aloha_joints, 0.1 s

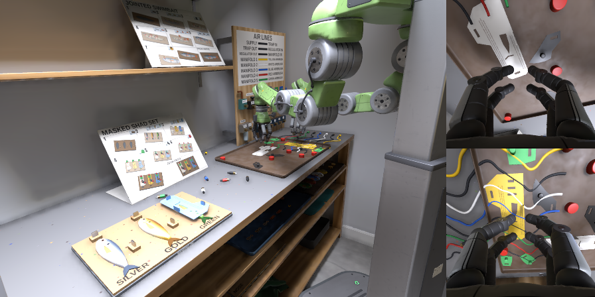R joints -4 24 45 40 125 141 17, 619 -166 88, -1 1 -100, -37 93 1, 15, tips 18 -15 147, 18 16 147, -18 15 147, -18 -15 146. L joints -12 24 58 20 45 -127 59, 619 81 89, 0 1 -100, -100 -4 0, 23, tips 19 19 147, 18 -19 146, -18 -19 146, -18 19 146. Torso joints 671. Base. Camera -455 784 439, 87 -39 -29, -42 -91 -6
[-0.206, 0.415, 1.018, 0.346, 0.787, -2.217, 1.033, 0.18, 0.019, 0.019, 0.147, 0.018, -0.019, 0.146, -0.018, -0.019, 0.146, -0.018, 0.019, 0.146, -0.068, 0.414, 0.793, 0.704, 2.183, 2.469, 0.294, 0.12, 0.018, -0.015, 0.147, 0.018, 0.016, 0.147, -0.018, 0.015, 0.147, -0.018, -0.015, 0.146, 0.671, 0.000, 0.000, 0.000]

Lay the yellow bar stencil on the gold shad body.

[-0.206, 0.417, 1.014, 0.346, 0.787, -2.214, 1.032, 0.18, 0.019, 0.019, 0.147, 0.018, -0.019, 0.147, -0.018, -0.020, 0.147, -0.018, 0.019, 0.146, -0.067, 0.416, 0.789, 0.702, 2.183, 2.466, 0.295, 0.12, 0.018, -0.015, 0.147, 0.018, 0.016, 0.147, -0.018, 0.015, 0.147, -0.018, -0.015, 0.146, 0.671, 0.000, 0.000, 0.000]
